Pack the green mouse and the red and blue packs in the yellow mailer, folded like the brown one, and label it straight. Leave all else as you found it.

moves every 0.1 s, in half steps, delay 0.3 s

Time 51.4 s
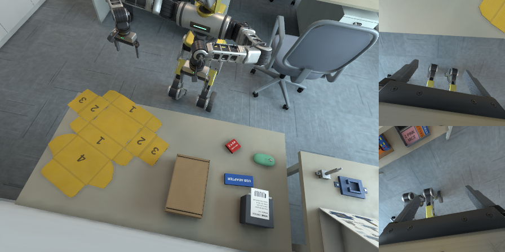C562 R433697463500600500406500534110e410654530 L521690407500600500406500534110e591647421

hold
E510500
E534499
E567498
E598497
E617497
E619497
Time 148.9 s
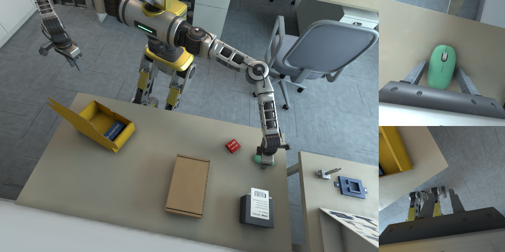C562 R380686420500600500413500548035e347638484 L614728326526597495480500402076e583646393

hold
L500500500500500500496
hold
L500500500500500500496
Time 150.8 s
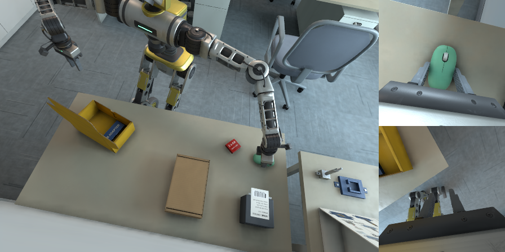C562 R380686420500600500413500549035e347638484 L613727326526597495480500402057e583646394

L491398500e505504518
L466414505498500501500e507508517
L435444511498502501500e509508520
L412470515498504501500
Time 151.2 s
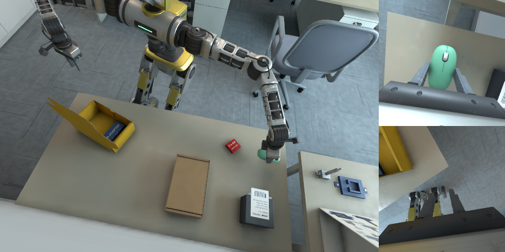C562 R380686420500600500413500549035e347638484 L612708326525597495479500402057e586645400

L400490517498504501500
L395498517497504502500
L395502517497506504500
L395502517497506504500
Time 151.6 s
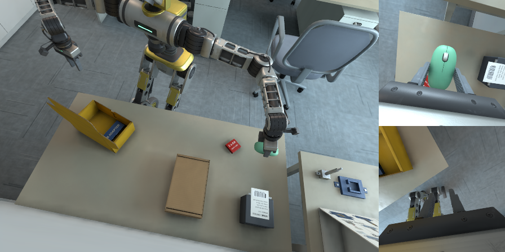C562 R380686420500600500413500549035e347638484 L600694328525597493478498402057e588647404

L395502517497504504500
L395500517497504504500
L395500517497504502500
L395500517497504502500
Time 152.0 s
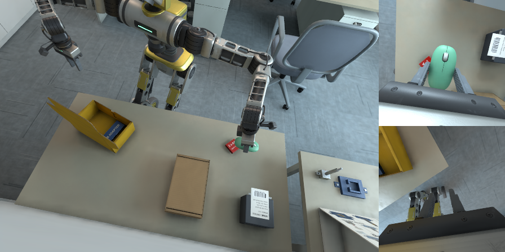C562 R380686420500600500413500548035e347638484 L577694332524596489474495403057e589647406

L397500516497504502500
L397500516497504504500
L397500516497506504500
L398498518498506501500
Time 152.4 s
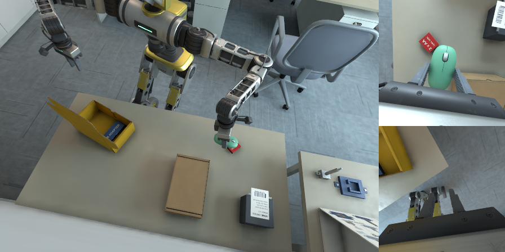C562 R380686420500600500413500548035e347638484 L557694335522596486472492404057e587645401

L398498518498504501500
Re501500502 L397500516497504502500e452482438
L397500516495504503500e443478438
L397498516497504502500
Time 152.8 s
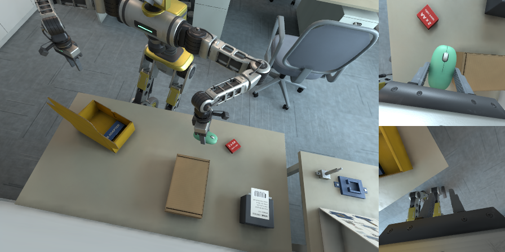C562 R380686420500600500413500548035e347638484 L532694340520596482468489406057e580643389

L398498518497504502500
L397498516497504502500
L398498518497506502500
L397498516497506502500e413486455
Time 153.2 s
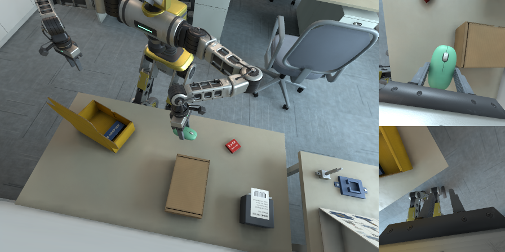C562 R380686420500600500413500548035e347638484 L512694343519596479466487407057e568639375

L397498516497504502500e410484461
L399498515497504502500e405488468
L398500518497504502500e404494476
L398500518497504502500e403498483
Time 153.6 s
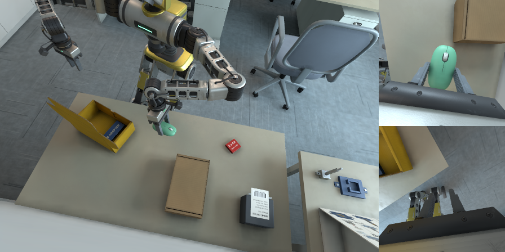C562 R380686420500600500413500549035e347638484 L489693347517596476463484409057e549636363

L397498516497506502500e401496491
L397498516495506503500e399496499
L398498518495504503500e403498506
L398498518497504502500e402500513
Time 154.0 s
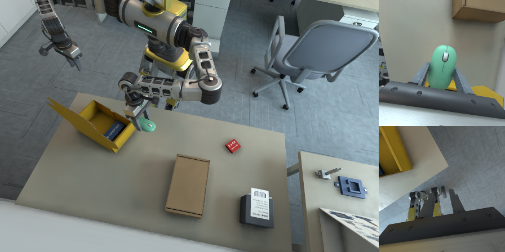C562 R380686420500600500413500548035e347638484 L463693351516595473460481410057e526635358

L397498516497506502500e408502519
L397498516495506503500e407506526
L399498515495504503500e409502534
L399500515497504502500
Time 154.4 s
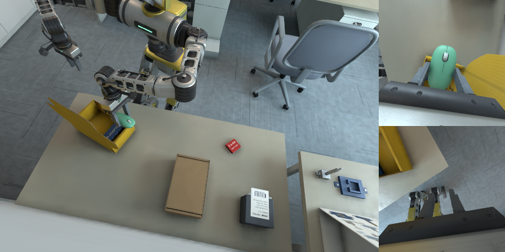C562 R380686420500600500413500549035e347638484 L441693355514594470457478412057e504634359

L397500516497506502500
L409516514
L430544509497504502500
L457550505
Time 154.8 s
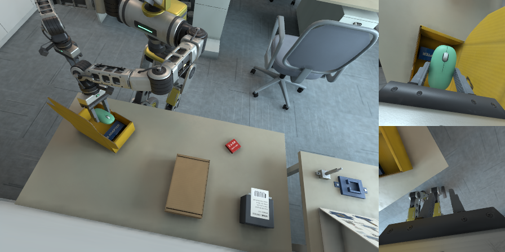C562 R380686420500600500413500548035e347638484 L421693358512594467455475414057e483635367

L482526501
L499504498499500503500
hold
L501500497
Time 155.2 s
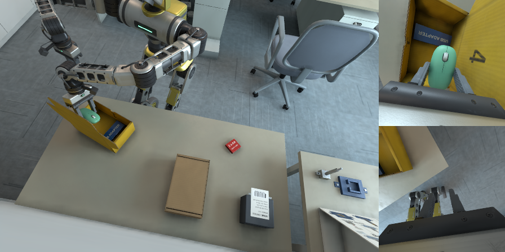C562 R380686420500600500413500548035e347638484 L402700361510593465453473416057e468641377

L499518498
L498548497
L500566496e494530506
L499570498e493530508
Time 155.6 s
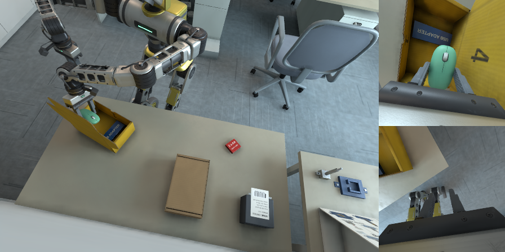C562 R380686420500600500413500548035e347638484 L402700361509593464453473416057e469642376

L500564500
L500560500
L500548500
L500530500
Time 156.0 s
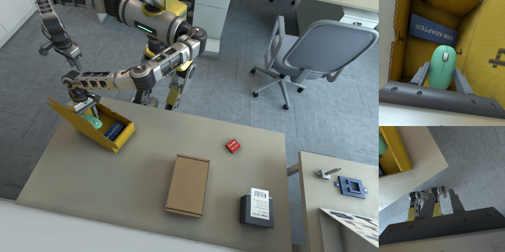C562 R380686420500600500413500549035e347638484 L402713360509593464453473416057e467648378

L500516500
hold
hold
hold
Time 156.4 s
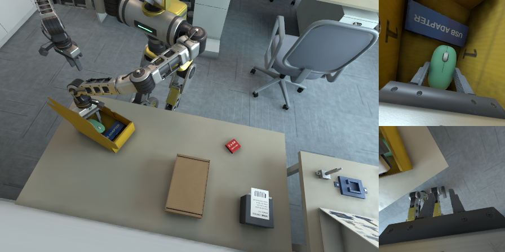C562 R380686420500600500413500548035e347638484 L402724360509593464453473416057e466654379

hold
hold
L501498502
hold
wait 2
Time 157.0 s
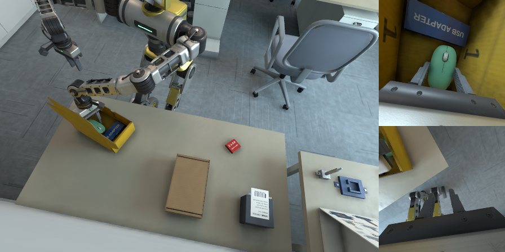C562 R380686420500600500413500549035e347638484 L402724360509593464453473416057e466655380

L500500500500500500511
hold
hold
hold
L500484500
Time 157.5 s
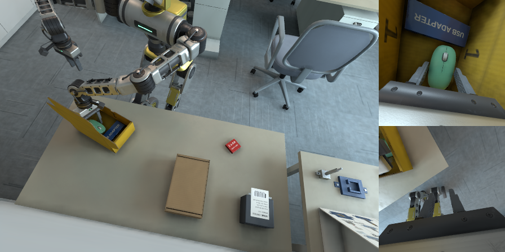C562 R380686420500600500413500549035e347638484 L402724360509593464453473416069e466654380

L500454500
L500434500
L500428500e506458490
L500428500e505456493
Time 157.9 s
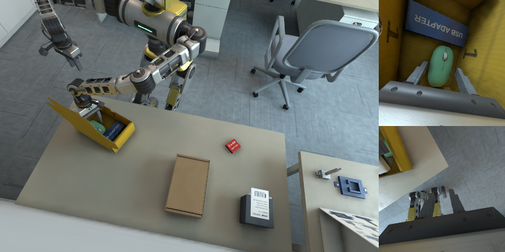C562 R380686420500600500413500548035e347638484 L402722360509593464453473416068e467654379

L500428500e504460495
L500446500e503470498
L500476500
hold
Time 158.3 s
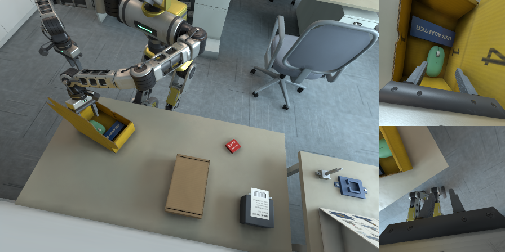C562 R380686420500600500413500549035e347638484 L402708360509593464453472416068e468645377

hold
hold
hold
hold
L500502500
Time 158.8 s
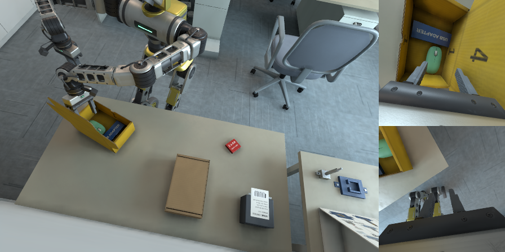C562 R380686420500600500413500549035e347638484 L402701360509593464453473416068e468641377

hold
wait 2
L537490496502502499515
L576480492504504500500
L596484488505506502500
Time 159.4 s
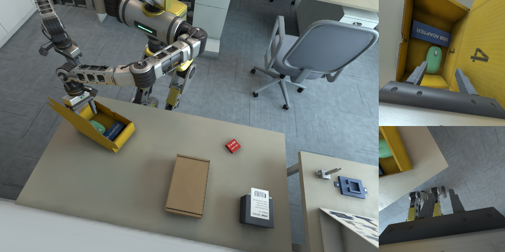C562 R380686420500600500413500548035e347638484 L402701360509593464453473416068e468641377

L602496489507508501500e601486444
L604502490506508499500e604488453
L604502490506506499500e603492463
L604502490509506500500e605500471
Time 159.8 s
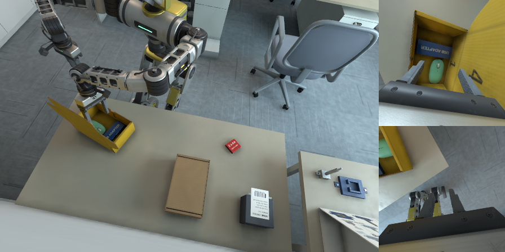C562 R380686420500600500413500548035e347638484 L418698359507594467450475417083e481639367

L606504489509506500500e612502479
L606504489506508499500e611500489
L604502490506508499500e611500498
L604502490506506499500e611502507
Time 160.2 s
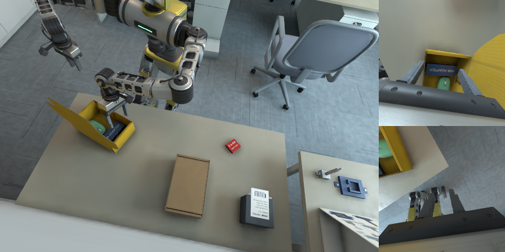C562 R380686420500600500413500549035e347638484 L440699356506596472445479419083e504637358

L604504490506506499500e610500517
L603504488508508498500
L602502489509508500500
L603502491507506501500
